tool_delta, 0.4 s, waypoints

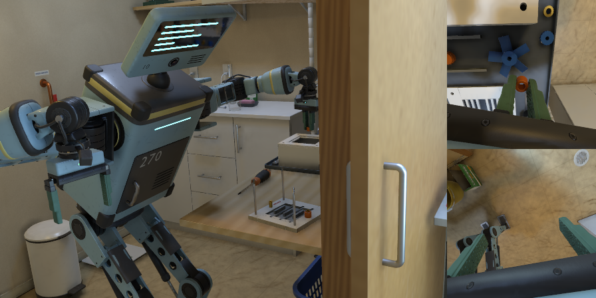R -333 370 973, 0 100 0, -70 0 -71, 110. L 318 438 1906, 0 100 1, -68 -1 74, 17. Base. Camera 542, -2 26 97, 100 7 0

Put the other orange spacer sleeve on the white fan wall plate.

R500500500 L639427455500501548483 B500500500
